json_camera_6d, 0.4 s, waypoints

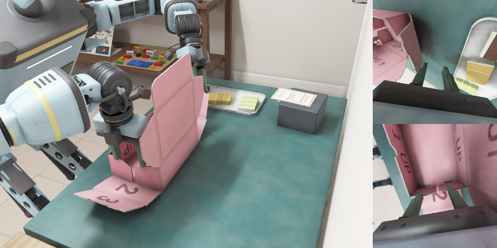R -132 78 829, 9 77 63, 91 19 -37, 61. L 40 -112 1094, 18 97 -16, 61 2 79, 38. Base. Camera 583, -5 -84 -54
{"right": {"position": [-0.132, 0.078, 0.829], "rotation": [0.402, -0.611, 0.682, 0.911, 0.190, -0.366], "gripper": 0.061}, "left": {"position": [0.040, -0.112, 1.094], "rotation": [-0.772, 0.234, 0.591, 0.611, 0.016, 0.792], "gripper": 0.038}, "base": [0.000, 0.000, 0.000]}

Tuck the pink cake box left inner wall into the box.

{"right": {"position": [-0.131, 0.087, 0.833], "rotation": [0.396, -0.607, 0.689, 0.914, 0.184, -0.362], "gripper": 0.061}, "left": {"position": [0.008, -0.061, 1.036], "rotation": [-0.772, 0.237, 0.590, 0.628, 0.141, 0.765], "gripper": 0.038}, "base": [0.000, 0.000, 0.000]}
